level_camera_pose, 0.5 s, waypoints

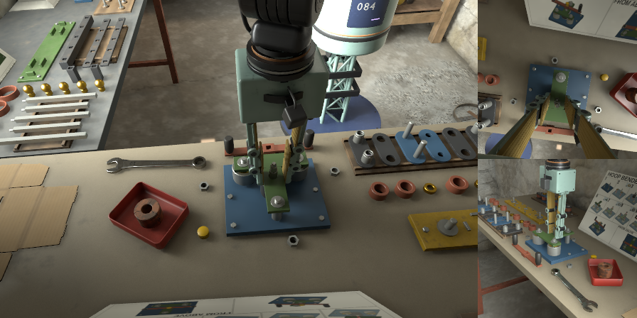R 44 480 382, 0 100 0, -100 0 -7, 39. Camera 562, -4 76 65, 100 5 0
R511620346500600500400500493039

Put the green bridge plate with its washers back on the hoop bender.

R511620346500600500400500493050
